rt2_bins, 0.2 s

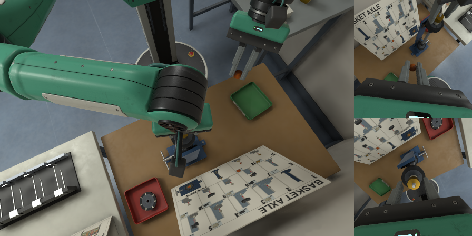R 654 -103 360, -1 -1 -100, -24 -97 1, 50. L 572 73 397, 39 -39 -84, -71 -71 0, 17. Base. Camera 757 -125 812, -30 4 -95, 34 94 -7

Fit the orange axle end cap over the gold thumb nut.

0 126 124 152 128 128 132 138 137 107 128 128 128 128 235 128 128 128
